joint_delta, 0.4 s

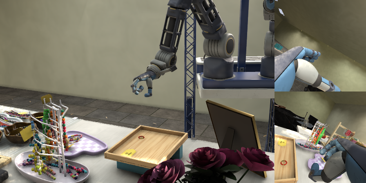R joints 37 34 -15 136 163 54 -141, 566 -476 198, 53 -8 -84, 46 -81 36, 16, tips 14 19 90, 14 59 91, 5 37 63, -9 34 55. L joints -19 2 2 131 -1 -61 80, 667 -73 581, 53 -84 15, -77 -55 -34, 81, tips 13 10 103, 18 -89 104, 3 -89 105, -11 -90 102. Torso joints 537. Camera 1799 -338 583, -95 -12 -28, -11 99 -4

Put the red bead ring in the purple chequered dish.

R180625190468499498687501t500501500i500500500m500500500r500500499 L500498500498500504500500 T498
